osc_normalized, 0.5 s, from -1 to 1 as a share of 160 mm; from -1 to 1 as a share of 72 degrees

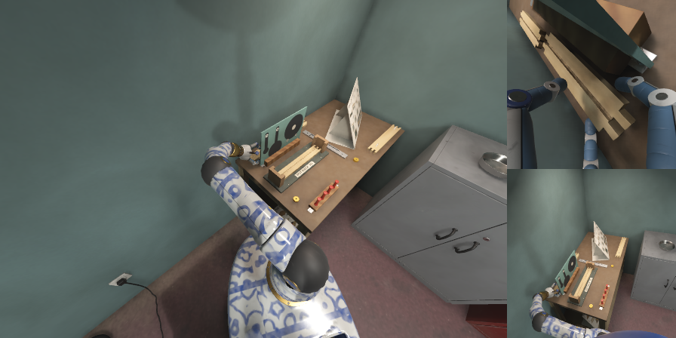R 709 -36 28, 35 -65 -67, -31 59 -74, 73, tips 0 -45 146, 39 21 146, -39 21 146. Base. Camera 14 134 778, 61 -14 -78, -22 -97 0

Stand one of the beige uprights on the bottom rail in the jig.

[0.000, 0.000, 0.000, 0.000, 0.000, 0.000, 0.28, 0.000, 0.051, -0.008, -0.059, -0.029, -0.006, 0.054, -0.026, -0.006, 0.000, 0.000, 0.000]
